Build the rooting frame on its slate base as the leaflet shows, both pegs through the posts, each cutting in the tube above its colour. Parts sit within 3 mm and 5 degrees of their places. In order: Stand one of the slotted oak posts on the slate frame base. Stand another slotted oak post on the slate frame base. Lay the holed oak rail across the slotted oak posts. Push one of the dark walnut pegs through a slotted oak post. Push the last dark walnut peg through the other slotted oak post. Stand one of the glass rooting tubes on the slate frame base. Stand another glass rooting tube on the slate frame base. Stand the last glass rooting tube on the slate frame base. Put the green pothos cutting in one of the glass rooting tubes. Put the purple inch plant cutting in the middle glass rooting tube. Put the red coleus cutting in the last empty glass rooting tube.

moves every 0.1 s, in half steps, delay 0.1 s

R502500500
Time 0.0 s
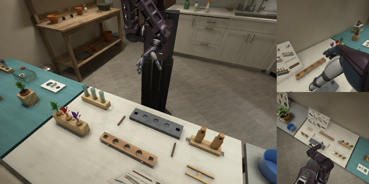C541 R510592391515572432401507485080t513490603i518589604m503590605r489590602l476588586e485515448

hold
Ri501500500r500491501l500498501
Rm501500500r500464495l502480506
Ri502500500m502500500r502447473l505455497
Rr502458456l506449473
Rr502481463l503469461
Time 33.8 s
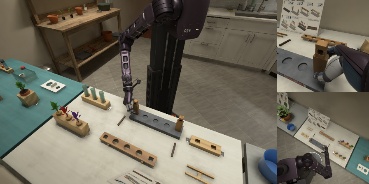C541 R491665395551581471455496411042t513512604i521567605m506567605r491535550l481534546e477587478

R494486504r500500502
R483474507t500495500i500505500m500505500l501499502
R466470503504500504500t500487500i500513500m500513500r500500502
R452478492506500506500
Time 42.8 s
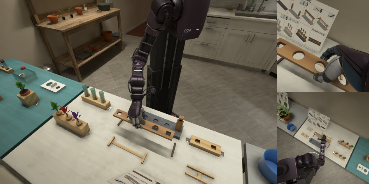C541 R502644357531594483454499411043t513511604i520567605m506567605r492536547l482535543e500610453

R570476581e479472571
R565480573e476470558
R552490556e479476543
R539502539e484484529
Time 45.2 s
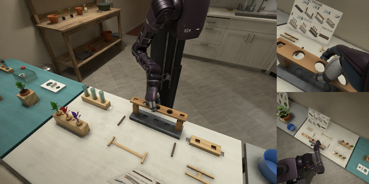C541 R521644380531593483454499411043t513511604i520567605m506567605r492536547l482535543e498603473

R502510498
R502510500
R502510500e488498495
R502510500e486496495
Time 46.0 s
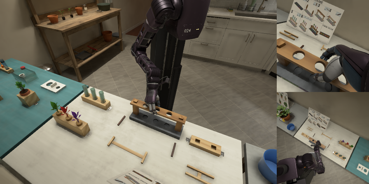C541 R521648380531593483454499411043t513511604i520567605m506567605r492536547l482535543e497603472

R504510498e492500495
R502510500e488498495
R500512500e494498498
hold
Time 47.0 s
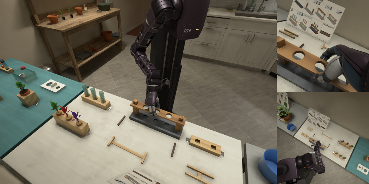C541 R521651380531593483454499411045t513509604i520567605m506567605r492536547l482535543e496603472

Rt500491500i500511500m500511500r500500501l500500501
Rt500489500i500512500m500512500r500498505l501498502
Rt500492500i500508500r500499504l500499503
Rr500498503l501498504
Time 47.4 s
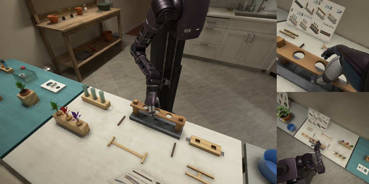C541 R521652380532593483454499411067t513500605i520579605m506579605r492534550l482534544e496603472

R502496500r500499504l500499505
R498482502
R492466503t500506500i500495500m500494500r500500503
R488446495500496502500t500512500i500488500m500488500
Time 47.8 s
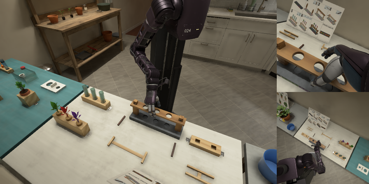C541 R521649380532593483454499411070t513498605i520580605m506581605r492533554l482533549e495603472

R491430481500488504500t500512500i500489500m500488500
R506434450500476504500t500511500i500489500m500488500
R522446419502466506500t500511500i500489500m500489500
R529454406501462508500t500509500i500495500m500495500e442488365
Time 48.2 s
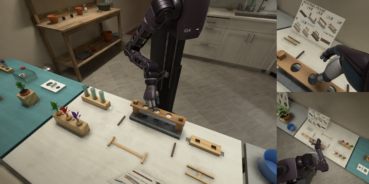C541 R520636373532594486466498406041t513512605i520566606m506565605r492533555l482533550e486600465

R529456406502462506500t500503500i500495500m500496500
R524460416500462506500t500499500i500498500m500499500
R522462425500462506500t500504499i500495499m499496499
R517468439500462506500t499500500i500499500m500499500
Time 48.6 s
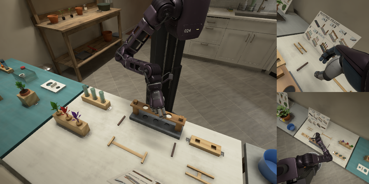C541 R526626352528596497498497400029t513517605i520559605m505560605r492533555l482533550e475594431

R514474451498462506500t500505499i500498499m500498499
R509480463498462506500t499500500i500502500m500501500
R504486474498462506500t500501500
R499492486496462506500t500499501
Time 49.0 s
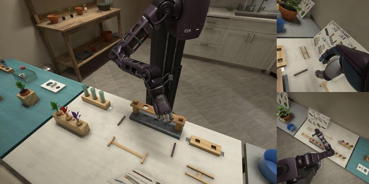C541 R527622344524597503523497403026t512520604i520559605m505559605r492533555l482533550e471588420

R496496494496462506500t500499500
R498502498496462506500
R502512498496462504500
R508524499496462504500
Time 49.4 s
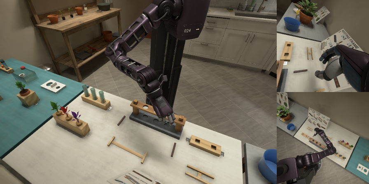C541 R527622343518598506550496414028t512519604i520560605m505560605r492533555l482533550e468581415

R514534499496462506500
R520546501496462506500
R524558502494462504500
R530570502494462504500
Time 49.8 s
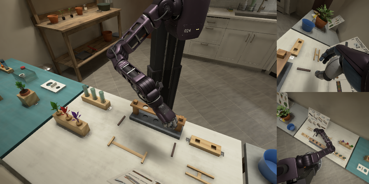C541 R529631342513599507573495432028t512519604i520560605m505560605r492533555l482533550e471582411

R534578502494462504500
R540590503494462504500
R544598503494462504500
R542592505494466504500
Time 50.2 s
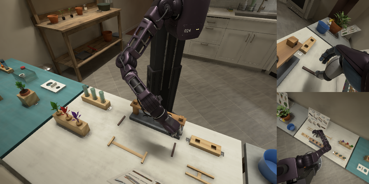C541 R537649343509599507589494455028t512519604i520560605m505560605r492533555l482533550e482590407

R536580505494470504500
R526558504494478504500
R518538503496486502500
R510518503498492502500
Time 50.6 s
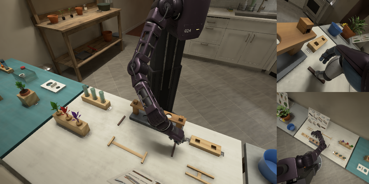C541 R543665343507600505596495474028t512519604i520560605m505560605r492533555l482533550e496596402

R504504500
hold
hold
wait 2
R500498504
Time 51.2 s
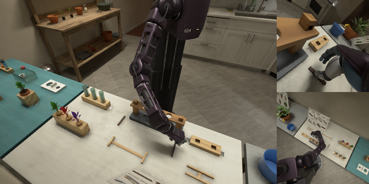C541 R544666343506600504597495476028t512519604i520560605m505560605r492533555l482533550e499597401

hold
hold
hold
R502512502t500502500m500499500
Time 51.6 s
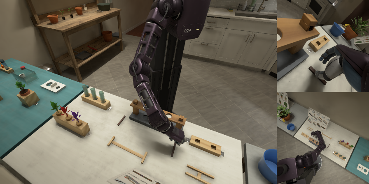C541 R544666343506600504597495476028t512519604i520560605m505560605r492533555l482533550e498597401

R502526502t501507499i500497500m500497500r500501499l501500499
R504534502t500502500i500499500m500499500r500500501l501500500
R504536502t500505499i500497499m500498499r500500499l500500499
R504532502t500500501i500499500m500499500r500500501l500500501
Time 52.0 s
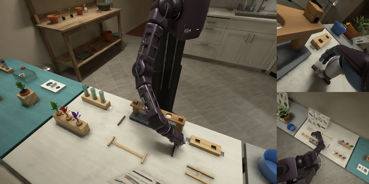C541 R544672344506600504597495476023t513523604i520558605m505558605r492534555l483533549e502598401

R504526502t500505499i500498500m500497500r500500499l500500499
R502520502t500500501i500498501r500500501l500500501
R502516502t500502500i500499500m500499500
R502510502t500506498i500497499m500498499r500500499l500501499
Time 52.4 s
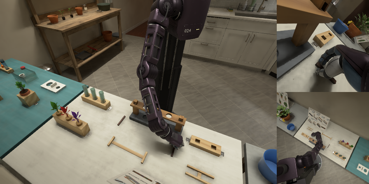C541 R544678344506600504597495476018t513525604i520556605m505555605r492534555l482533550e508599399

Rt500501500i500499500m500499500r499500500l500501500
Rt500505499i500497500m500498500r500500499l500500499
Rt500506499i499497500m500497500r500500497l500500498
Rt499496501i500501500m500501501r500500501l500500501
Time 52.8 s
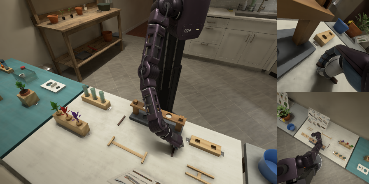C541 R544678344506600504597495476012t513529603i520553605m505553604r492534554l482533549e509598398

Rt499493502
Rt499499502i501497501m500496501
Ri500496500
R500500502t500503501i500495500m500494500
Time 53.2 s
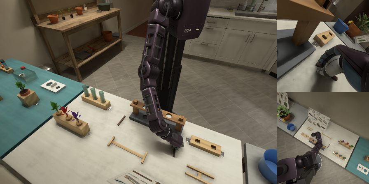C541 R545678344506600504597495476010t513529604i520553606m505551606r492534555l482533550e509598398

Rt500503500i500494500m500494500
Rt500502499i500498500m500498499
Rt500507498i499498499m500497498r500500499
Rt500512496i499497498m500496497r500500498l500500498
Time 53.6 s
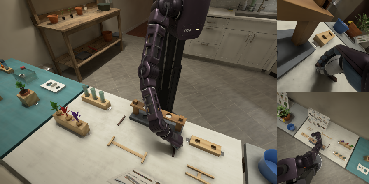C541 R545678344506600504597495476007t513529605i520549606m505549606r492534556l482533550e509598398

Ri499496498r500500497l501500498
Rt500512496i499495498m499495498
R502492502m499494498r500500498l501500498
R502482502r500500498
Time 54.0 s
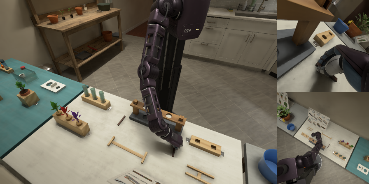C541 R544678344506600504597495476006t513531605i520549605m505549606r492534553l482533548e509599398

R500472502r500500498l500500498
R502470502
R502470502t501511496r500500498l500500498
R502474502
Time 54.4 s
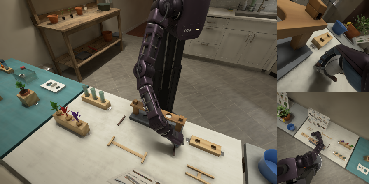C541 R544673344506600504597495476006t513531605i520549605m505549606r492533551l482533546e504598400

hold
R502496502r500501498l500501498
hold
hold
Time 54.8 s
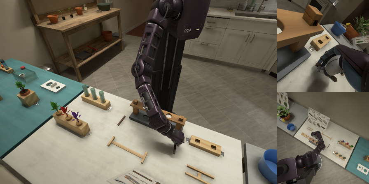C541 R544670344506600504597495476006t513531604i520549605m505549606r492534548l482534544e501598401

R504482504
R506464506498502500500t501511497m500494497r500501499l500501499
R509442513
R513422517500502500500
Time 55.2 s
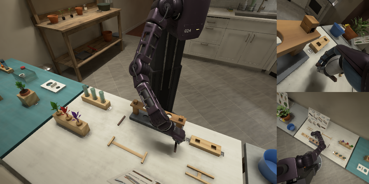C541 R545665345506600503597495475006t513531605i520549605m505548606r492535547l482535543e498597403

R516408521502502500500
R520404526502504500500r499501500
R527412542500510502500
R534428561500514504500
